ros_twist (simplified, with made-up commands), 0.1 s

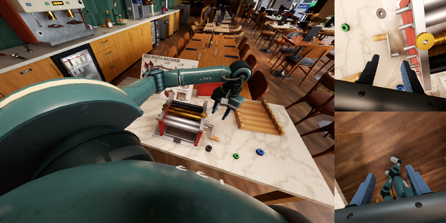R 256 -425 253, -3 -1 -100, -82 -57 3, 59. L 504 164 179, 0 -1 -100, 1 100 -1, 43. Base. Head 48 46. Camera 83 60 568, 46 52 -72, 75 -66 0

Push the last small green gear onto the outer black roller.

right_twist: {linear: {x: 0.000, y: 0.000, z: 0.000}, angular: {x: 0.00, y: 0.00, z: 0.00}}
right_gripper: {position: 0.059}
left_twist: {linear: {x: -0.017, y: -0.215, z: -0.138}, angular: {x: 0.06, y: -0.01, z: -0.03}}
left_gripper: {position: 0.043}
cmd_vel: {linear: {x: 0.000, y: 0.000}, angular: {z: 0.00}}
head: {pan: 0.00, tilt: 0.00}
